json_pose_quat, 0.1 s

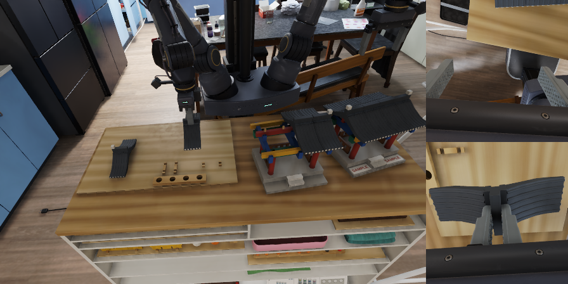R 402 -296 156, 0 0 -100, -100 9 0, 11. L 340 372 287, 0 0 -100, 0 -100 0, 110. Base. Camera 1066 -274 650, -73 5 -68, 14 99 -8
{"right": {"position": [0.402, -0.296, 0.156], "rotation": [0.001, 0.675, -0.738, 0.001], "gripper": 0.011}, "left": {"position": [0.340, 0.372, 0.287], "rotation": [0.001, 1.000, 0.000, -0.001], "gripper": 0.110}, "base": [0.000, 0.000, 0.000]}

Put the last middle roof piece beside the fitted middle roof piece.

{"right": {"position": [0.423, -0.252, 0.179], "rotation": [0.002, 0.681, -0.732, 0.001], "gripper": 0.000}, "left": {"position": [0.340, 0.371, 0.287]}}
